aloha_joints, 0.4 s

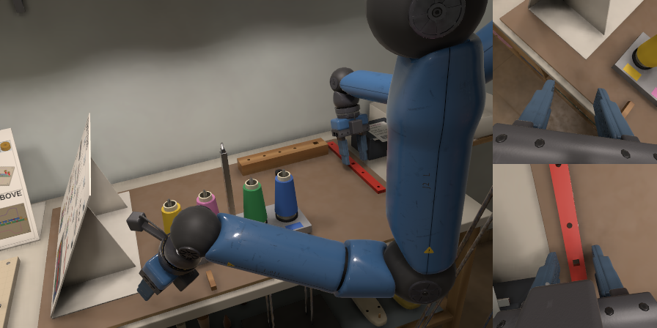R joints 0 36 48 5 -101 -164, 569 -195 42, -30 8 -95, 27 96 0, 46. L joints 49 -10 118 19 -75 150, 397 476 119, 58 20 -79, 32 -95 0, 54. Torso joints 733. Base. Camera -212 606 694, 75 -43 -51, -54 -83 -10
[0.859, -0.179, 2.059, 0.331, -1.303, 2.610, 0.58, -0.005, 0.631, 0.832, 0.083, -1.765, -2.864, 0.49, 0.733, 0.000, 0.000, 0.000]

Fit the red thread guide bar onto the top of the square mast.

[0.859, -0.177, 2.054, 0.330, -1.300, 2.609, 0.58, -0.005, 0.631, 0.829, 0.083, -1.764, -2.865, 0.49, 0.733, 0.000, 0.000, 0.000]
